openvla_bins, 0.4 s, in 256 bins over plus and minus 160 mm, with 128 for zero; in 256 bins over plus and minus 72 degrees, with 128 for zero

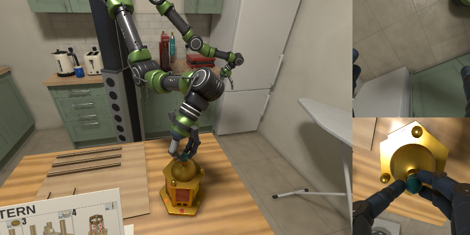R 24 121 541, -1 84 54, 79 -32 52, 14, tips 0 -16 146, 12 16 147, -12 16 147. L 390 -260 1386, -1 84 54, -95 -18 26, 126, tips 0 75 145, 12 -74 147, -12 -74 147. Base. Camera 1484, 1 -84 -54

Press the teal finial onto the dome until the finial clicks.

128 128 128 128 128 128 61 128 122 128 128 135 128 128 135 128 128 128 128 128 128 128 255 128 128 128 128 128 128 128 128 128 128 128 128
